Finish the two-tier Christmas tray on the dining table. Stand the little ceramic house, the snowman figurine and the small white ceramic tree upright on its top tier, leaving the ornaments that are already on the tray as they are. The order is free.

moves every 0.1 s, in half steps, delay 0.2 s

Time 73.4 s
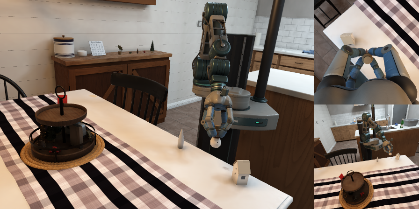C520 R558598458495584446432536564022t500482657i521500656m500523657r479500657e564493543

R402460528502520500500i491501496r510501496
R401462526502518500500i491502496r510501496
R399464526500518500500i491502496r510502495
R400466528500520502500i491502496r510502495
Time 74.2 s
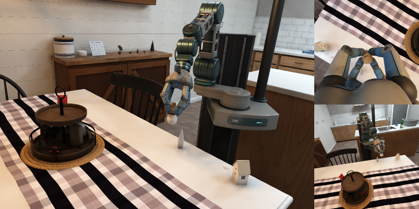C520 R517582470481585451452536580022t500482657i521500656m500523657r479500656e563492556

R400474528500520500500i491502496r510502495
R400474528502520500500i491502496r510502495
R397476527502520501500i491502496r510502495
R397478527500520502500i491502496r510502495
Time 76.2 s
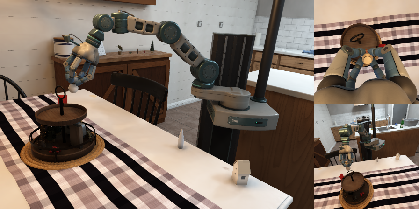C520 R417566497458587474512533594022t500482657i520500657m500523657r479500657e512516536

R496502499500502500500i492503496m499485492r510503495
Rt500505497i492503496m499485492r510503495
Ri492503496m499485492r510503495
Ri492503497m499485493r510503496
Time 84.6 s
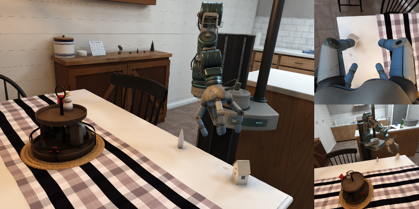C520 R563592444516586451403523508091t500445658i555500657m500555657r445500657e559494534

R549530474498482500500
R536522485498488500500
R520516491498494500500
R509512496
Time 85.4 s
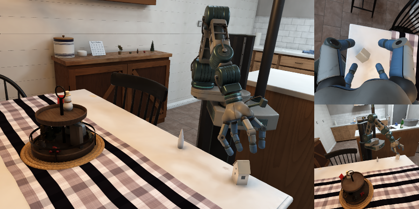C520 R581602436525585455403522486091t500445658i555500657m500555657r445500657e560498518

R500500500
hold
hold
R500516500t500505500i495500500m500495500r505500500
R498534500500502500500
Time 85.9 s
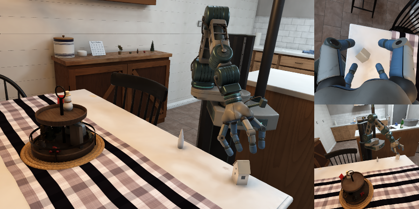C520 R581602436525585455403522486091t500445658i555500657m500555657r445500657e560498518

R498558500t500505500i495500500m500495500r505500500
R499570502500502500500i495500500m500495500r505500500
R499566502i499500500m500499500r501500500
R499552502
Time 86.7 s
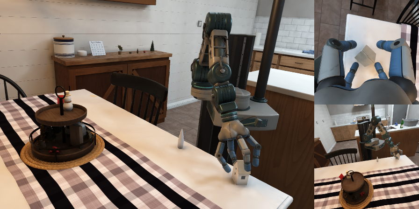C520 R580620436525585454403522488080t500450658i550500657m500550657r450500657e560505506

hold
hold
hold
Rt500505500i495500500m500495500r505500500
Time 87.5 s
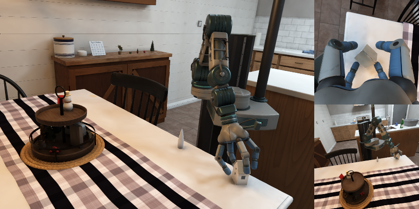C520 R580622436525585454403522488073t500455658i546500658m500546657r454500657e560506505

Rt500505500i495500500m500495500r505500500
Rt500505500i495500500m500495500r505500500
Rt500505500i495500500m500495500r505500500
Rt500505500i495500500m500495500r505500500
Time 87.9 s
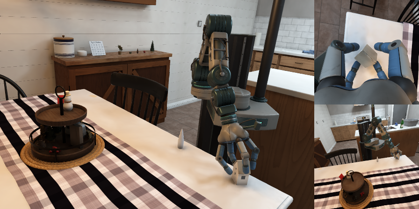C520 R580622436525585454403522488061t500461658i541500658m500541657r459500657e560506505

Rt500505500i495500500m500495500r505500500
Rt500505500i495500500m500495500r505500500
Rt500505500i495500500m500495500r505500500
Rt500505500i495500500m500495500r502500500
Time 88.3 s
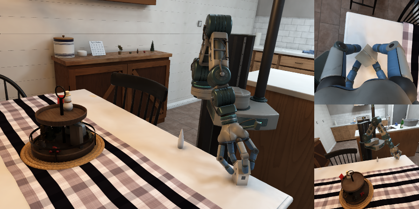C520 R580622436525585454403522488049t500467658i535500657m500535657r465500657e560506505

Rt500505500i500500499m500495500r500500499
Rt500500499i500500499m500495500
Rt500499499m500495500
Rt500504499i495500499m500497499r504500499
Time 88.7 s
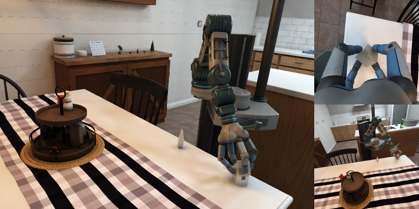C520 R580622436525585454403522488039t500471658i534500658m500529658r466500657e560506505

Rt500509498i489500497m500493497r509500498
Rt500512496i485500495m500489495r514500496
Rt500511496i485500495m500487494r514500495
hold
hold
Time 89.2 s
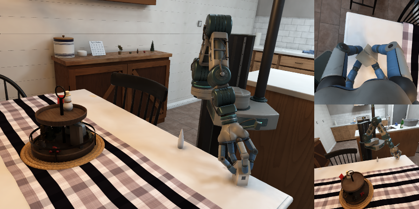C520 R580622436525585454403522488036t500472657i532500657m500527657r468500657e560506505

R498486500500502500500m500488495
R494470501
R484450502500506500500
R468436506500512502500
R445426509500520502500
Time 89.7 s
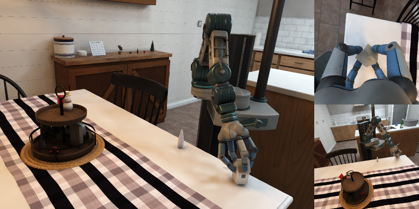C520 R580619436524585454403522489036t500472657i532500657m500527657r468500657e560505507

R428424515500524500500
R414430517500530500500
R408438518500532500500
R401446518502534500500
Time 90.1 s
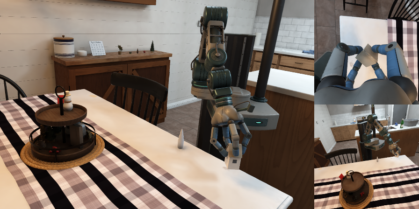C520 R569605438518586452402521501036t500472657i532500657m500527657r468500657e558498520

R399450518502534500500
R397456519500536500500
R397458519500536502500i486499495r513499495
R396460519500536502500i486499495r513499495e496500526
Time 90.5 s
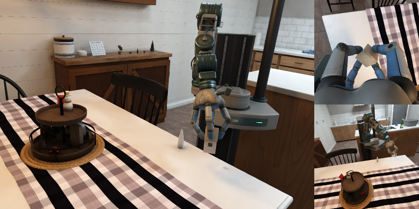C520 R548593442506586449405521525036t500472657i532500657m500527657r468500657e557495532

R396462519502536500500i486499495r513499495e492506518
R396464519502538500500i486499495r513499495
R394466520500538502500i486498495r513499495
R393470518500536502500i486498495r513499495
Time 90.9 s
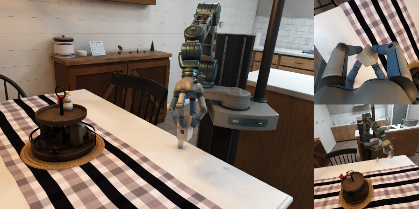C520 R526584446493586450415521549036t500472657i532500657m500527657r468500657e555495538

R392472520500536500500i486498495r513499495
R392472520500538500500i486498495r513499495
R394474520500538502500i486498495r513498495
R394476520500536502500i486498495r513498495
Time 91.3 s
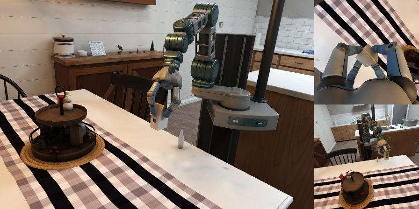C520 R503578451480587454431521570036t500472657i532500657m500527657r468500657e552495537

R392476520500536500500i486498495r513498495
R390476520500538500500i486498495r513498495e460518473
R391478518500538500500i486498495r513498495e458520469
R392480520500538502500i486498495r513498495e454524464
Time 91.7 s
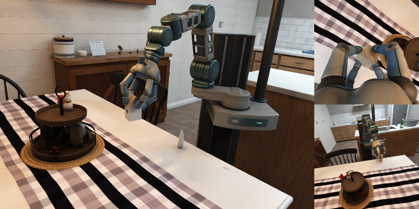C520 R480573455469587461452521585036t500472657i532500657m500527657r468500657e546497533

R391482518502536501500i486498495r513498495
R390484520500536502500i486498495r513498495
R391484518500536502500i486498495r513498495
R401488518500532500500i486498495r513498495
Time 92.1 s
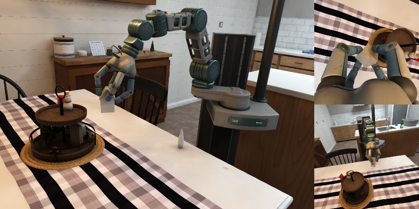C520 R457568460460587472477520595036t500472657i532500657m500527657r468500657e536502525

R415492514500528500500i486498495r513498495
R431496514500520502500i486498495r513498495
R449498510500514502500i486498495r513498495
R468500506500508502500i486498495r513498495
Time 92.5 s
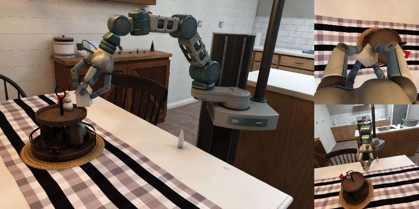C520 R436566464456588482500520598036t500472657i532500657m500527657r468500657e525509515

R482500502500506502500i486497495r513498495
R492500502i486497495r514498495
R496500501i486497495r514498495
Ri486497495r514498495
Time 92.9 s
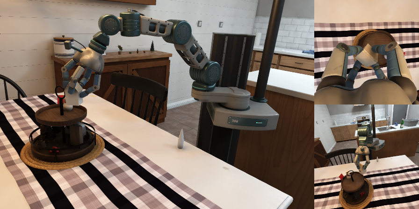C520 R428566466454588486507520598036t500472657i532500657m500527657r468500657e520514511

Ri486497495r514498495
Ri486497496r514498495
Ri486497496r514498495
Ri486497495r514498495
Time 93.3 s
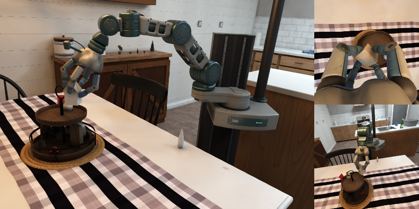C520 R427566466454587486508520598036t500472657i532500657m500527657r468500657e520514510

R494504501i486497495r514497495
R485512506i486497495r514497495
R474522510i486497495r514497495
R466530514i486497495r514497495
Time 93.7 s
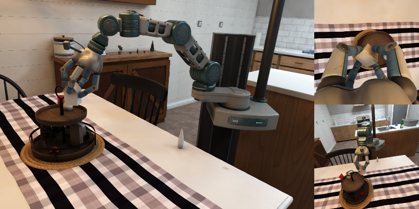C520 R426567466454587486508520598036t500472657i532500658m500527657r468500657e519514510

R466538512i486497495r514497495
R468542512i486497495r514497495
R476542510i486497495r514497495
R483540506i486497495r514497495
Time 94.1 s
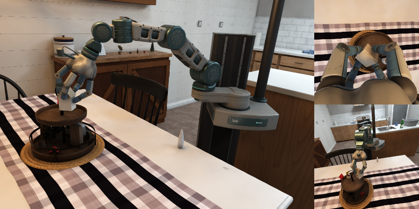C520 R420574468454588486508520598036t500472657i532500658m500527657r468500657e515519510

R493536504i486497495r514497495e492516508
R499530502t500509497i486497495r514497495
R500520502i486497495r514497495
R502514500i486497495r514497495
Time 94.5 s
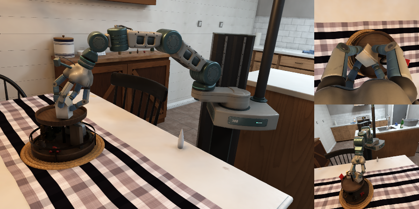C520 R417582470454588486508520598036t500472657i532500658m500527657r468500657e511523511

R501508498t500510496i486497495m500489495r514497495
R500504500i486497495r514497495
Ri486497495r514497495
Ri486497495r514497495
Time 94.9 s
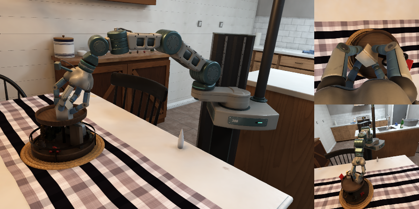C520 R417585470453587486508520598036t500472658i532500658m500527657r468500657e511524511

Ri486497495r514497495
Ri486497495r514497495
Ri486497495r514497495
Rt500507497i490497496m500491496r510498496
Rt500502499i496499499m500497499r504499499
Rt500499500i501500500m500501500r499500500
Rt500497500i503500500m500503500r497500500
Rt500495500i505500500m500505500r495500500
Rt500482500i516500500m500518500r483500500
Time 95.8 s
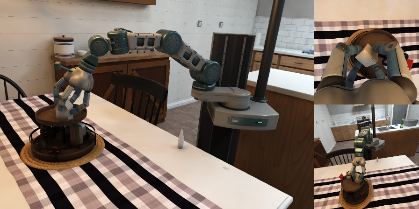C520 R417585470453587486508520598039t500471658i534500658m500529657r467500657e511524511

Rt500485500i513500500m500516500r486500500
Rt500490500i507500500m500511500r493500500
Rt500498500
Ri499500500r502500500
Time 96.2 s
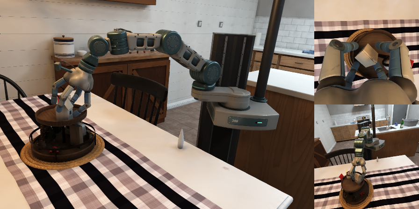C520 R417585470454587486508520598069t500455658i546500658m500544657r453500657e511524511

hold
R500492500
R502480500
R504466499
R510456498
R523444492
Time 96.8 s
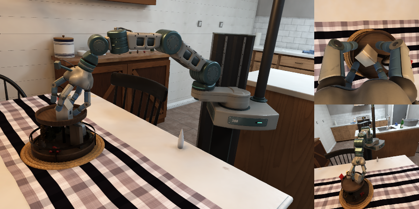C520 R417583470453587486508520598072t500454658i546500658m500545657r454500657e511524511

R540438486
R563440481500498500500
R582450480502496500500
R597472493504492499500
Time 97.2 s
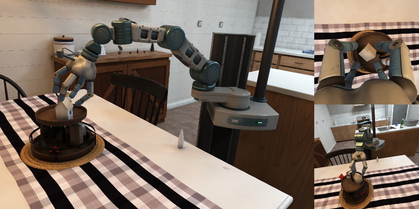C520 R421572468453587486507520598072t500454658i546500658m500545657r454500657e515518511

R606494503504488499500e569448547
R606510513506484499500e567458558
R607516517505482497500
R607522515505482497500
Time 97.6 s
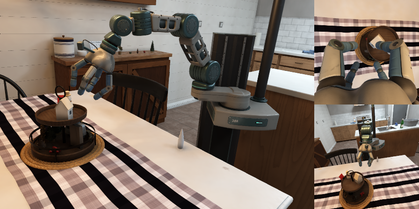C520 R440566466454587485502518598072t500454658i546500658m500545657r454500657e529506517

R607524517505482497500
R606526520506482499500
R606526520506482499500
R603528518507482496500
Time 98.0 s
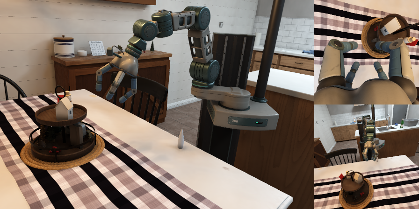C520 R463570469456588482489515598072t500454658i546500658m500545657r454500657e543498529

R603530518507482496500
R603532518505482497500
R603532518506482499500
R601534519506482499500
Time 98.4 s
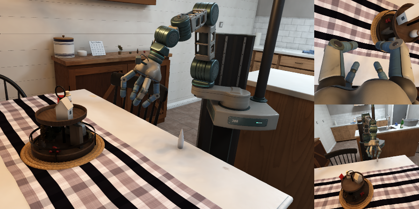C520 R485576473459589480477510597072t500454658i546500658m500545657r454500657e554494539

R599536519506482499500
R600538521506482499500
R600540521506482499500
R597542520505484497500
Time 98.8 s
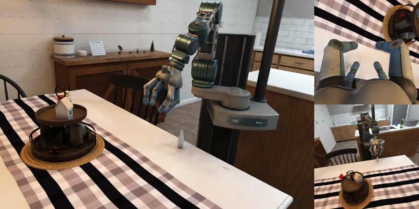C520 R506583477461590478464507593072t500454658i546500658m500545657r454500657e561492548

R593546519505484497500e513500511
R582546515506486499500e518500498
R569544514504488499500e519504491
R547538507504490499500e514504488
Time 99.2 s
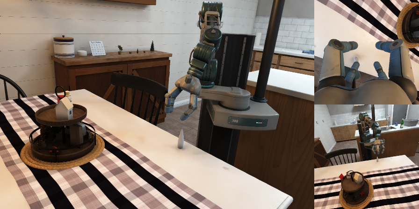C520 R526592482465591477453504588072t500454658i546500658m500545657r454500657e563492554

R528534506
R515522503500498498500
R506514501500498498500
R500508500
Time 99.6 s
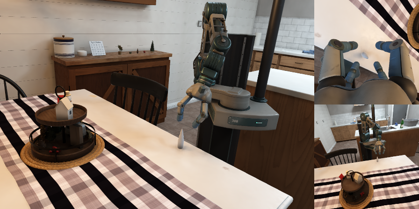C520 R537600484466591477447501585072t500454658i546500658m500545657r454500657e566493551

hold
hold
hold
R494512510t500513500i487500500m500488500r511500500
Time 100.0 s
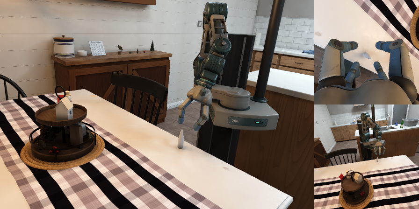C520 R538602484467591477447502584072t500454658i546500658m500545657r454500657e566493550

R487528522e509506496
R480552529t500512499i487500499m500488500r511500500e512512483
R479568534i494500499m500495500r504500500e504518466
R483568525t500503500i496500500m500496500r504500500e496520458
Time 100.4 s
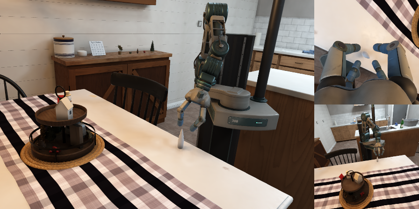C520 R536606487467591477447502585051t500466658i536500658m500536657r463500657e567493549

R489556515t500501500i498500500r502500500e495520462
R498540507t500504499i493500498m500493498r507500498e497518472
R500528502t500501500i498500500m500498500r501500500e499514480
R500514500t500499500i501500500m500501500r501500500e502510489
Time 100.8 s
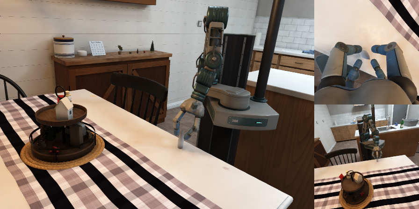C520 R533619491467591477447502585042t500469657i531500657m500531657r467500657e567497541

R500506500t500498501
R500502500r500500501
hold
hold
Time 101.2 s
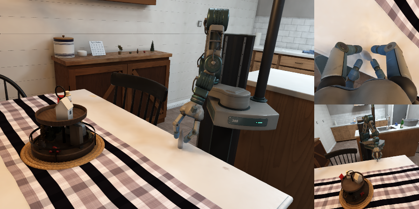C520 R533622491467591477447502584042t500469657i530500657m500530657r469500657e567500538

hold
Rt500503501i498500500m500498500r503500500
Rm500494498
Rt500503501i498500501r503500500
Rt500504500i498500500m500494498r503500500
Rt500505500i498500501m500494498r502500500
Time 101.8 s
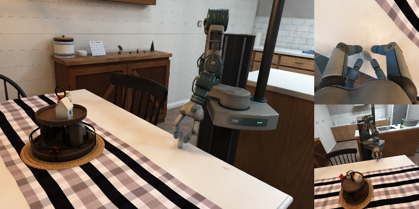C520 R533622491467591477447502584039t500471659i530500657m500529657r471500658e567500538

Rt500506499i497500500
Rt500506499i497500500m500495498
Rt500507499i497500500m500495499
Rt500507498i498500500m500496499
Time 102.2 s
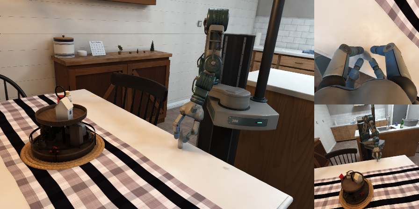C520 R533622491467591477447502584026t500477659i527500658m500522654r474500658e567500538

Rt500507498m500496499
Rt500508497m500495498
hold
Rt500506497m500494497
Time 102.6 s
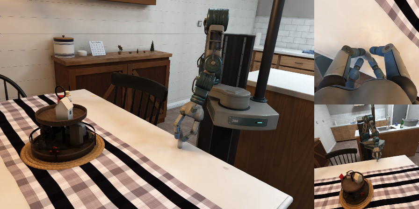C520 R533622491467591477447502584018t500483658i525500658m500519654r474500658e567500538

R500492500
R498480500t500505498
R494462499m500493497
R484444500500502500500
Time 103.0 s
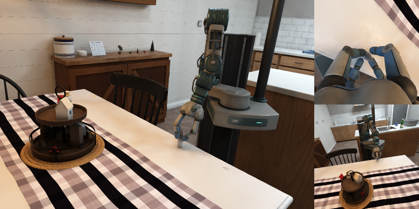C520 R533621491467591477446502584016t500485657i524500658m500520654r474500658e567499539

R469428499500504500500
R450420498500506500500
R434420498502508500500
R423424496502510500500
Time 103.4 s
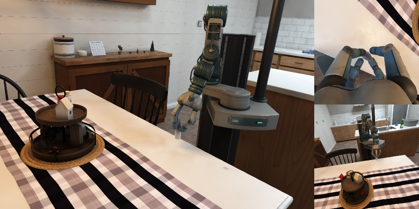C520 R529609491466591477448502585016t500484657i524500658m500520654r474500658e568495548

R417432495500510500500
R413438496500510500500
R409444497500510502500
R406448496500510502500
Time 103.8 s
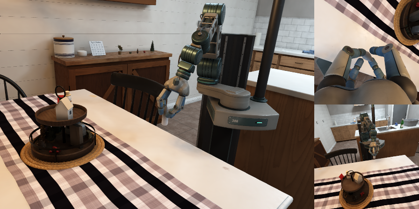C520 R512593491465592480454502589016t500484657i524500658m500520654r474500658e566493555

R404450496500510502500
R402454495500512500500
R400458495500512500500
R400460495499512502500e453518468
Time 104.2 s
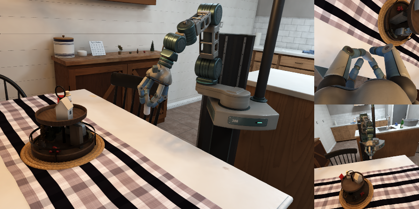C520 R492582490464592483460502592016t500484657i524500658m500520654r474500658e560494552

R399462498499512502500e449524469
R399464498500512502500
R396468494500510502500
R397470492500510502500
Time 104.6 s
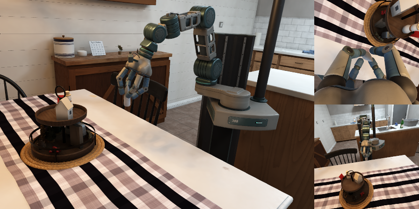C520 R471574490463592486469502595016t500484657i524500658m500520654r474500658e550498545

R396472496499512502500
R396474494499512502500
R400480493500510502500
R410486495500510502500
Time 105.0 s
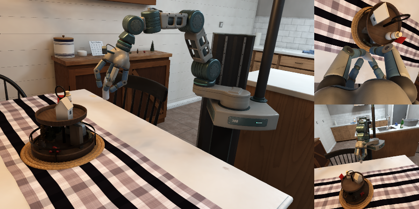C520 R449568489462592489476502597016t500484657i524500658m500519654r474500658e536503536

R425492497500508502500
R442496498499506502500
R460500495
R477504497500502502500
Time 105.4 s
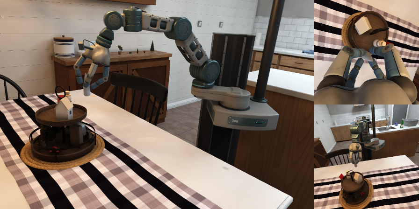C520 R431566488461592491482502598016t500484657i524500658m500519654r474500658e522511526

R489504498
hold
hold
hold
